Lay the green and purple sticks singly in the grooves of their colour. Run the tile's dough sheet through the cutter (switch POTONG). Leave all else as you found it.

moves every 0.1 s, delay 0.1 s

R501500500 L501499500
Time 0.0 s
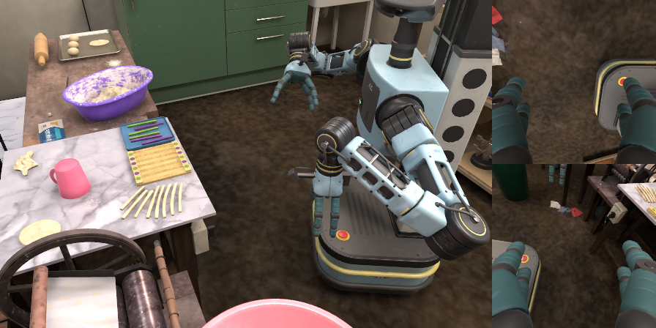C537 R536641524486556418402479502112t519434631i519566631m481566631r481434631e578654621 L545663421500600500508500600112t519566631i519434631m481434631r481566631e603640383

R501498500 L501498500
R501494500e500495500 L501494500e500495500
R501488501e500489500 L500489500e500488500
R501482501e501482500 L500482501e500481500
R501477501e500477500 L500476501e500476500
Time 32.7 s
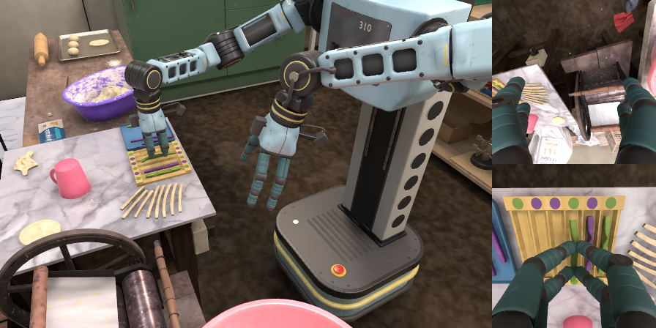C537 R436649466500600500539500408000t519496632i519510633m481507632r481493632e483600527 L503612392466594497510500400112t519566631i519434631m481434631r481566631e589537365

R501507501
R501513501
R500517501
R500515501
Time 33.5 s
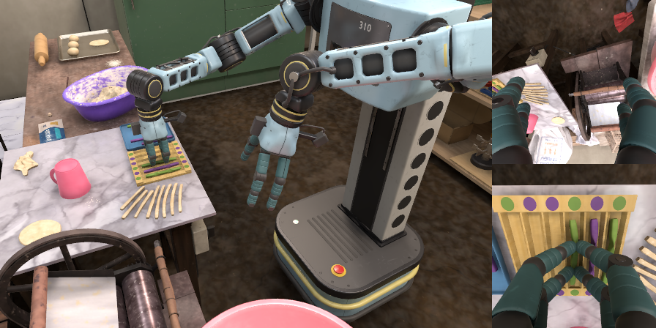C537 R436655467500600500539500408000t519496632i519510633m481507632r481493632e484602526 L503612392466594497510500400112t519566631i519434631m481434631r481566631e589537365

hold
Rt500504498i500492497m500494498r500506498
Rt500499498i500497497m500499498r500501498
Rt500494498i500501498m500504498r500497498
Rt500492499i500503499m500506499r500495499
Ri500504499r500495499
Ri500503500
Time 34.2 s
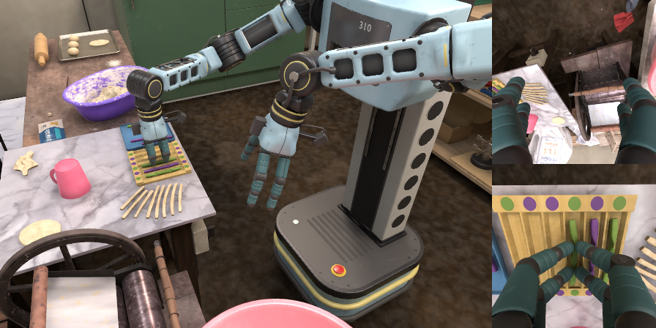C537 R436655467500600500539500408003t519491631i519510631m481509631r481491631e484602526 L503612392466594497510500400112t519566631i519434631m481434631r481566631e589537365

hold
hold
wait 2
R501495501
R501486501
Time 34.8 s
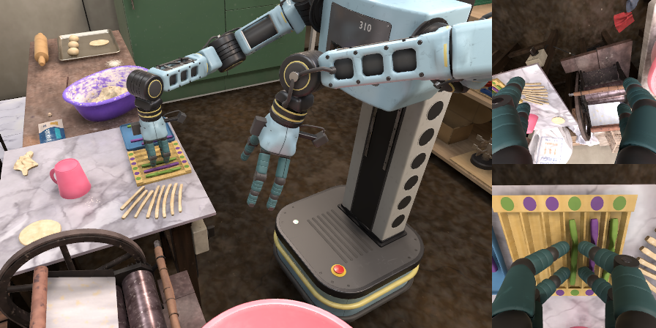C537 R436655467500600500539500408009t519487631i519512631m481513631r481487631e484602526 L503612392466594497510500400112t519566631i519434631m481434631r481566631e589537365

R497477507500501500500
R491471519
R484476534500502500500
R477485549500502500500
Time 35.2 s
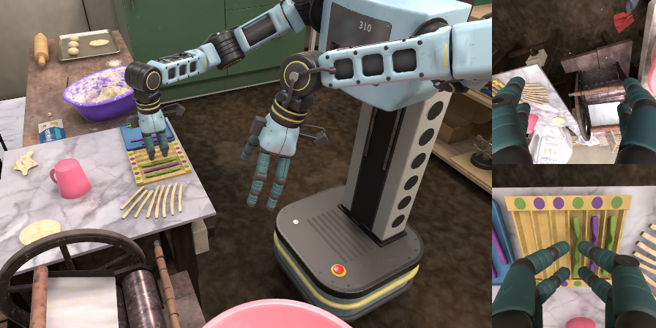C537 R435649468500600500539500408009t519487631i519512631m481513631r481487631e483600528 L503612392466594497510500400112t519566631i519434631m481434631r481566631e589537365

R473495556500503500500
R472499558500503500500
R475502553500503500500
R479503545
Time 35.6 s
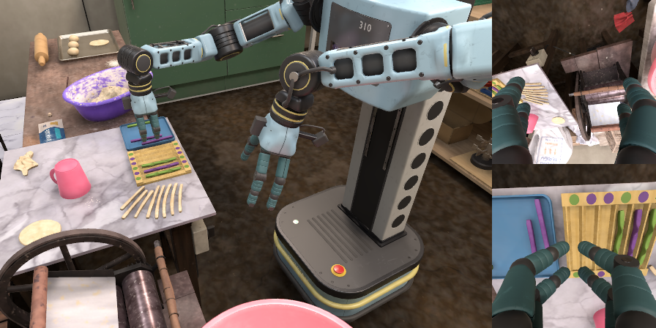C537 R427645486500600500536500407009t519487631i519512631m481513631r481487631e483598538 L503612392466594497510500400112t519566631i519434631m481434631r481566631e589537365

R484507535501502500500
R489511523
R494511513
hold
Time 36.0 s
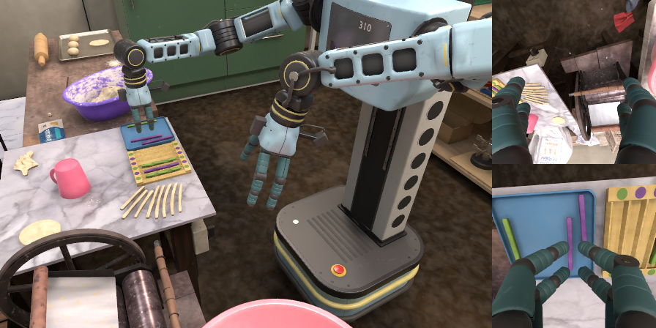C537 R421648499501600500534500406009t519487631i519512631m481513631r481487631e483597543 L503612392466594497510500400112t519566631i519434631m481434631r481566631e589537365

hold
hold
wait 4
R502499499
hold
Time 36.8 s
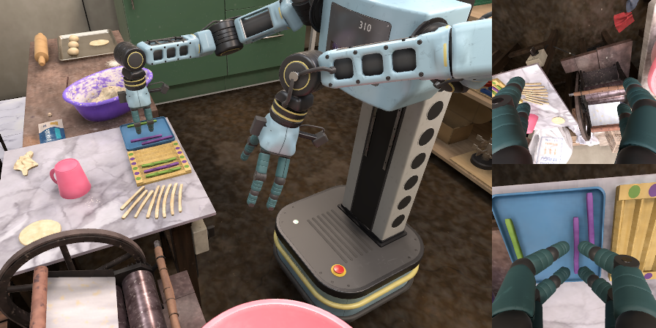C537 R420649500500600500534500406009t519487631i519512631m481513631r481487631e483597543 L503612392466594497510500400112t519566631i519434631m481434631r481566631e589537365

hold
hold
R501509500
R501518499
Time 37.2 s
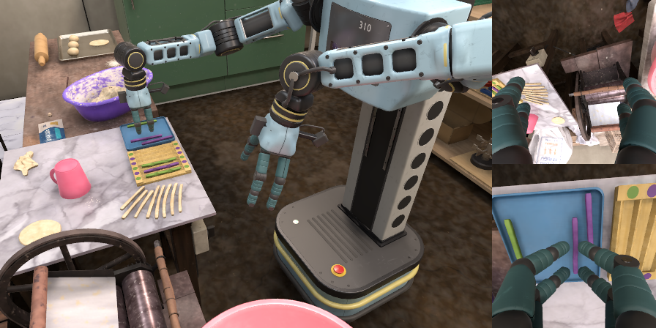C537 R420649500500600500534500406009t519487631i519512631m481513631r481487631e483597543 L503612392466594497510500400112t519566631i519434631m481434631r481566631e589537365

R501522499
R501520500
R501512500
hold
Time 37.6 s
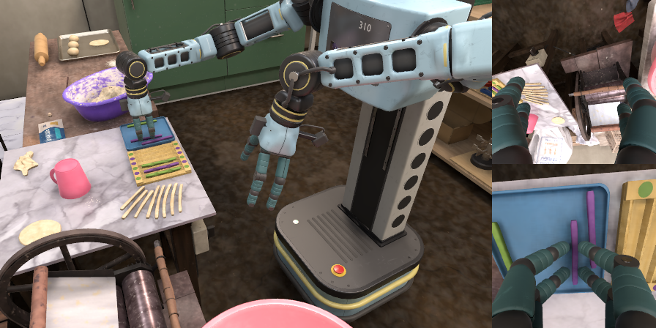C537 R420656500501600500534500406009t519487631i519512631m481513631r481487631e484599542 L503612392466594497510500400112t519566631i519434631m481434631r481566631e589537365

hold
hold
Rt500505500i500495500m500494500r500504500
hold
Rt500506500i500495500
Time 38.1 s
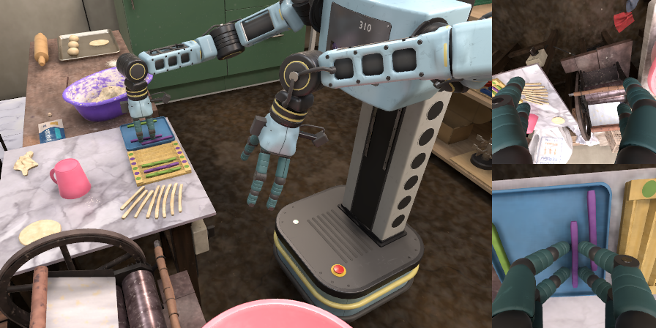C537 R420657500500600500534500406008t519488631i519512631m481512631r481488631e484599542 L503612392466594497510500400112t519566631i519434631m481434631r481566631e589537365

Rt500506500i500495500m500494500r500504501
Rt500506499i500494499m500494499r500504500
Rt500507499m500494499r500505500
Rt500507499i500493499m500493499r500507499
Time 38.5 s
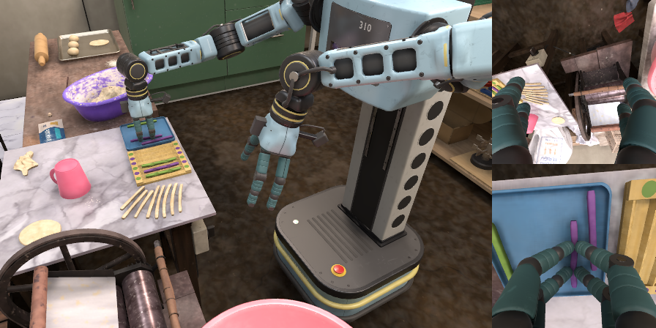C537 R420657500500600500534500406000t519493632i519509632m481507632r481490632e484599542 L503612392466594497510500400112t519566631i519434631m481434631r481566631e589537365

Rt500502499i500497499
Rr500508499
Rt500506497i500492497m500493497r500507497
Rt500507498
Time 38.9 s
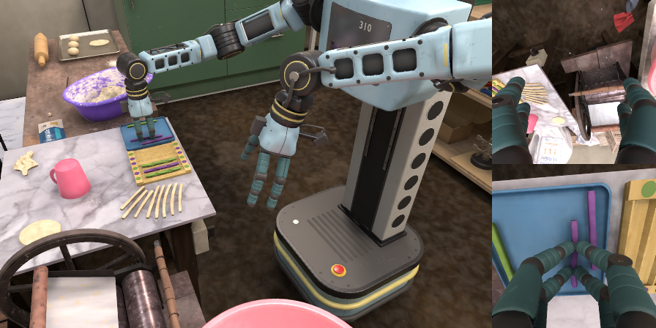C537 R420657500500600500534500406000t519494632i519509633m481506633r481491633e484599542 L503612392466594497510500400112t519566631i519434631m481434631r481566631e589537365

Ri500492497r500507496
R501494500
R501483500
R505472493499499500500
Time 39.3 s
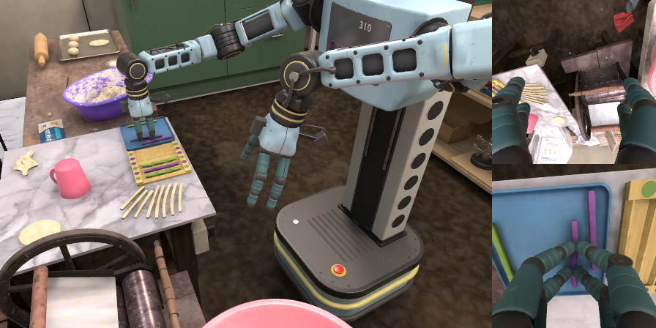C537 R420657500500600500534500406000t519495632i519509633m481506633r481491633e484599542 L503612392466594497510500400112t519566631i519434631m481434631r481566631e589537365

R512464480
R520468463499498500500e495493490
R527479448500497500500
R530491443500496500500
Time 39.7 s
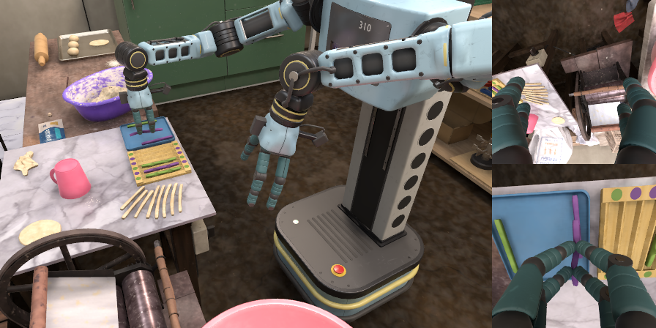C537 R423647494500600500535500406000t519495633i519509633m481505633r481491632e483597542 L503612392466594497510500400112t519566631i519434631m481434631r481566631e589537365

R529499446500496500500
R523505457
R515512472
R509513485
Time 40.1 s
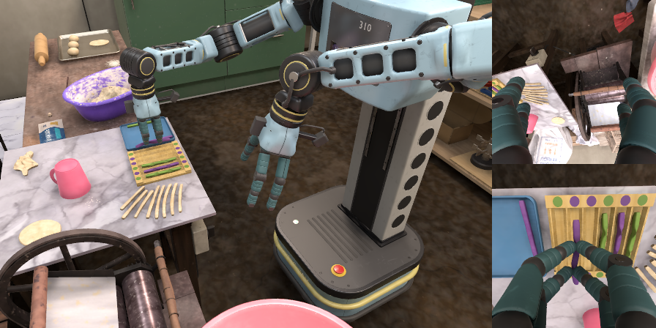C537 R432645476500600500539500408000t519495633i519509633m481505633r481491632e482598533 L503612392466594497510500400112t519566631i519434631m481434631r481566631e589537365

R504510494
hold
hold
hold
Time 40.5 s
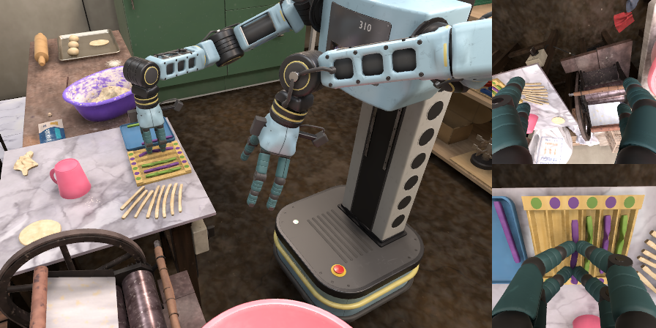C537 R434649472500600500539500408000t519495633i519509633m481505633r481491632e483600531 L503612392466594497510500400112t519566631i519434631m481434631r481566631e589537365

hold
R501506501
R501513501
R501517501
R501515501
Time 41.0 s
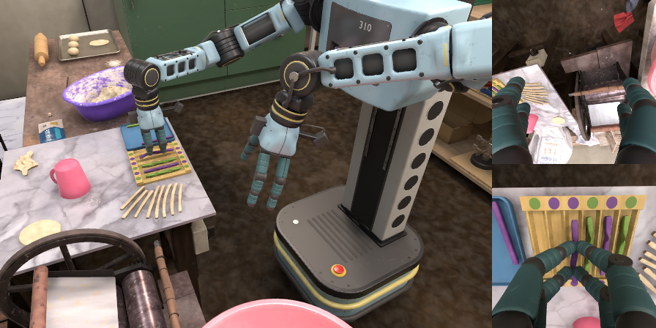C537 R434651472500600500539500408000t519495633i519509633m481505633r481491632e483601531 L503612392466594497510500400112t519566631i519434631m481434631r481566631e589537365

R500509501
hold
hold
hold
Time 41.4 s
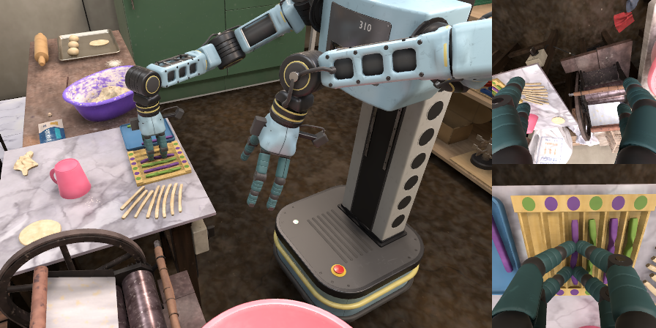C537 R434655472500600500539500408000t519495633i519509633m481505633r481491632e484602530 L503612392466594497510500400112t519566631i519434631m481434631r481566631e589537365

hold
Rt500502498i500494497m500497498r500505498
Rt500496498i500499497m500503498r500500498
Rt500493498i500503498m500507498r500497498
Rt500493499m500507499r500496499
Ri500504500
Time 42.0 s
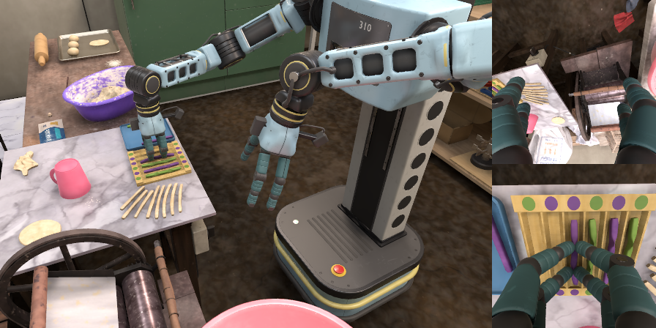C537 R434655472500600500539500408001t519492631i519509631m481508631r481491631e484602530 L503612392466594497510500400112t519566631i519434631m481434631r481566631e589537365

hold
Ri500501500m500501500
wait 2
R501498500
R501490500
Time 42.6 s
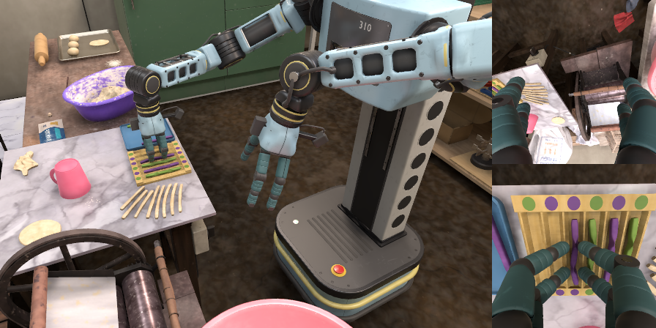C537 R434655472500600500539500408010t519487631i519513631m481513631r481487631e484602530 L503612392466594497510500400112t519566631i519434631m481434631r481566631e589537365

R500481503
R497474515500499500500
R494473529500498500500
R490481543500497500500
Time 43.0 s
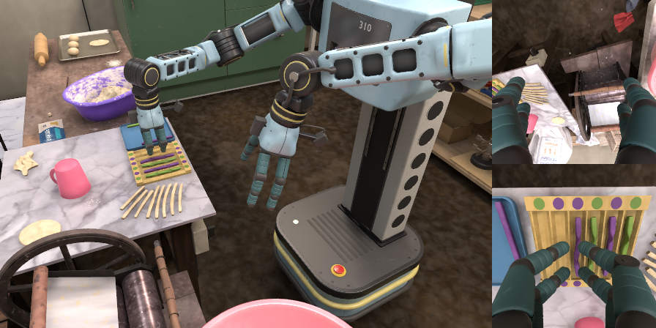C537 R433649474500600500539500408010t519487631i519513631m481513631r481487631e483600532 L503612392466594497510500400112t519566631i519434631m481434631r481566631e589537365

R488491552500497500500
R488500551500497499500
R489505545
R493509532501498500500
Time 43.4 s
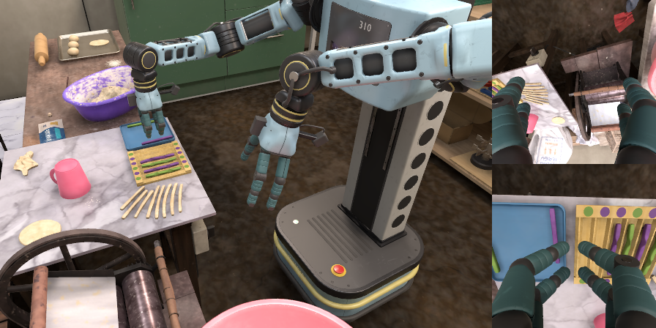C537 R430646490500600499543499410010t519487631i519513631m481513631r481487631e484598543 L503612392466594497510500400112t519566631i519434631m481434631r481566631e589537365

R496512520
R499510509
R500505504500500500500
hold
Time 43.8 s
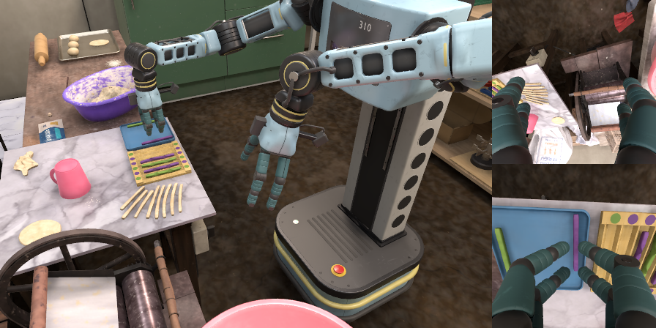C537 R428649497500600500544500410010t519487631i519513631m481513631r481487631e485599548 L503612392466594497510500400112t519566631i519434631m481434631r481566631e589537365

hold
hold
R502509501
R503517502
R504522502
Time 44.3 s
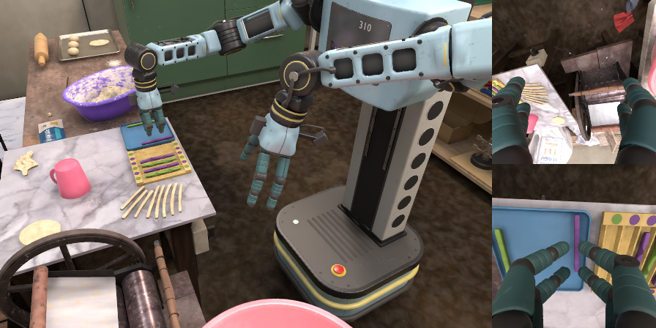C537 R428650497500600500544500410010t519487631i519513631m481513631r481487631e486599548 L503612392466594497510500400112t519566631i519434631m481434631r481566631e589537365

R503519501
R502512500
hold
hold
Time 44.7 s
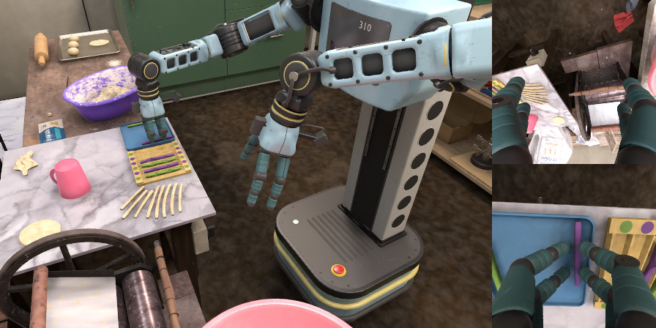C537 R429657498500600500544500410010t519487631i519513631m481512631r481487631e487601548 L503612392466594497510500400112t519566631i519434631m481434631r481566631e589537365

hold
Rt500504500i500495500m500496501r500505500
hold
Rt500505500r500505500
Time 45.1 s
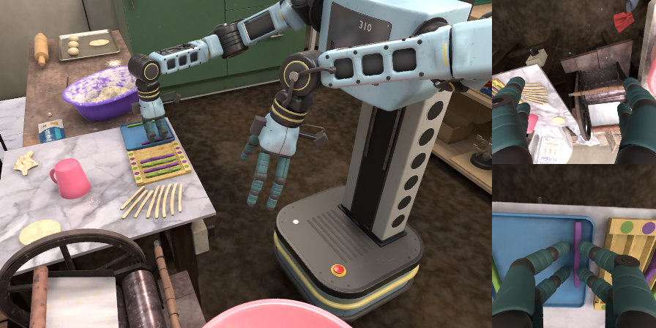C537 R429657498500600500544500410009t519488631i519512631m481511631r481488631e487601548 L503612392466594497510500400112t519566631i519434631m481434631r481566631e589537365

Rt500505500i500495500m500495500r500505500
Rt500505500i500495500m500494500r500505500
Rt500505500i500495500r500505500
Rt500506499i500494499m500493499r500506499
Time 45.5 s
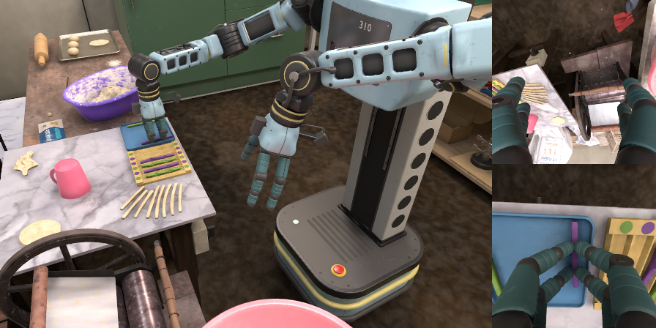C537 R429657498500600500544500410000t519493631i519508632m481508632r481493632e487601548 L503612392466594497510500400112t519566631i519434631m481434631r481566631e589537365

Rt500507499i500493499m500493499r500507499
Rt500504498i500494497m500493497r500506497
Rt500505498i500492497m500492497r500508497
Ri500491496m500491496
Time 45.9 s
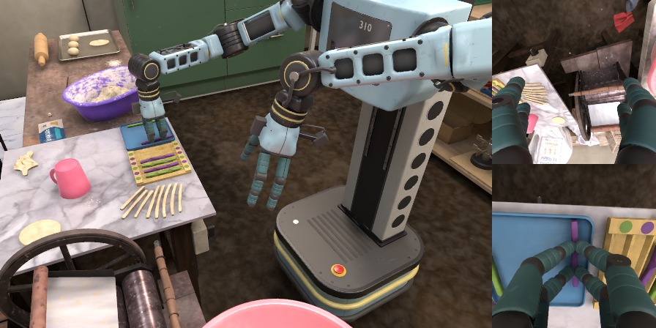C537 R429657498500600500544500410000t519495632i519508633m481507633r481493633e487601548 L503612392466594497510500400112t519566631i519434631m481434631r481566631e589537365

hold
R500496501
R500487501
R501476497500501500500
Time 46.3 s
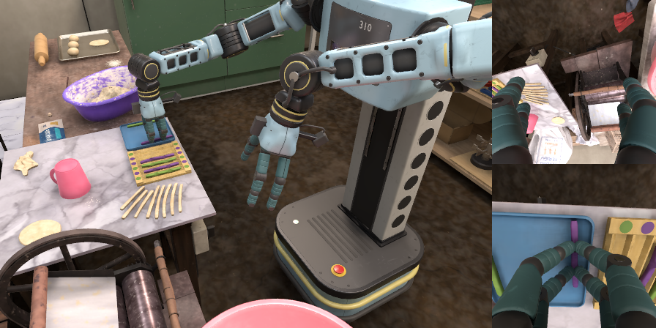C537 R429657498500600500544500410000t519494632i519508633m481507633r481493633e487601548 L503612392466594497510500400112t519566631i519434631m481434631r481566631e589537365

R503464489
R505465477500502500500
R507475462500503500500
R508490455500503500500
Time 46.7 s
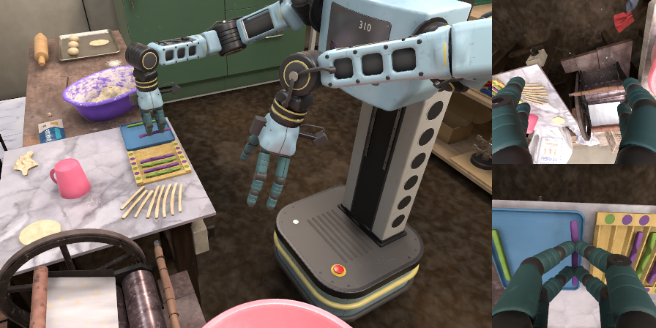C537 R429647495500600500543500410000t519494632i519508633m481507633r481493633e485599547 L503612392466594497510500400112t519566631i519434631m481434631r481566631e589537365

R508500455500503500500
R506507465
R504512478
R503512489
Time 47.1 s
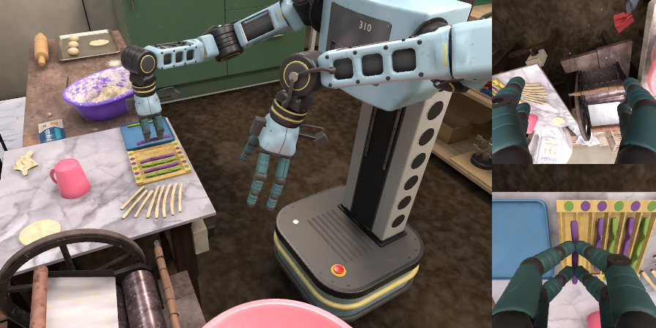C537 R431646480500600500540500408000t519494632i519508633m481507633r481493633e483599536 L503612392466594497510500400112t519566631i519434631m481434631r481566631e589537365

hold
R501503499
hold
hold
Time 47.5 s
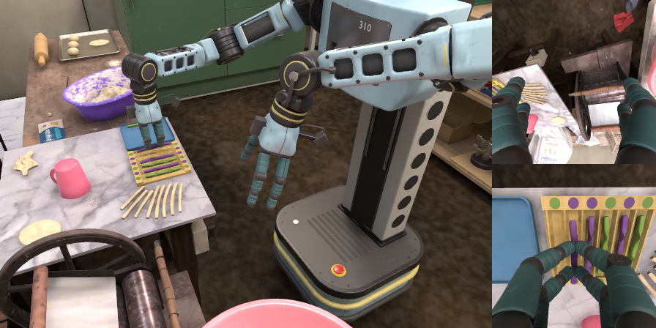C537 R432649477500600500539500408000t519494632i519508633m481507633r481493633e483600534 L503612392466594497510500400112t519566631i519434631m481434631r481566631e589537365

hold
R500507501
R500513501
R501517501
R501515500
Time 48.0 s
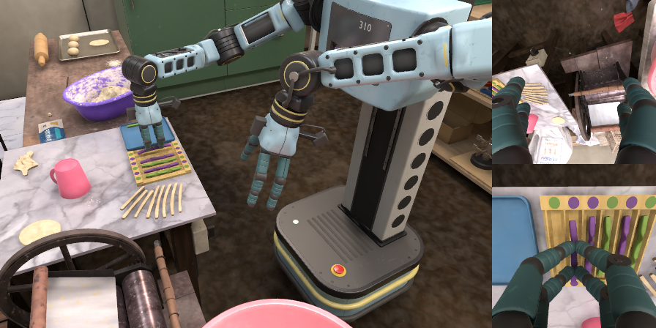C537 R432651477500600500539500408000t519494632i519508633m481507633r481493633e484601534 L503612392466594497510500400112t519566631i519434631m481434631r481566631e589537365

hold
hold
R501501501
hold
